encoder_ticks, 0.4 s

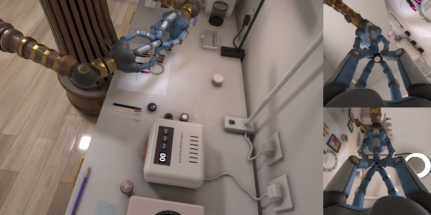R joints 55 37 -92 80 134 -59 -57, 632 31 910, 1 100 0, 70 -1 71, 23, tips 0 -21 177, 19 0 176, -1 21 178, -23 0 178. L joints 87 -2 -74 94 88 -81 -87, 630 61 909, 36 -93 1, 2 0 -100, 32, tips 0 25 181, 26 0 181, 0 -26 182, -26 0 181. Torso joints 391. Camera 1131 -360 1442, -40 38 -84, 61 79 7
2668,2471,999,2956,3570,1376,1404,23,0,-21,177,19,0,176,-1,21,178,-23,0,178,3035,2030,1201,3121,3055,1124,1056,32,0,25,181,26,0,181,0,-26,182,-26,0,181,391

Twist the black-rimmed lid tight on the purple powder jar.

2668,2471,998,2957,3570,1376,1405,8,0,-14,174,11,0,171,0,9,172,-11,0,171,3034,2030,1199,3121,3055,1127,1056,16,0,21,176,17,0,174,0,-16,174,-17,0,174,391
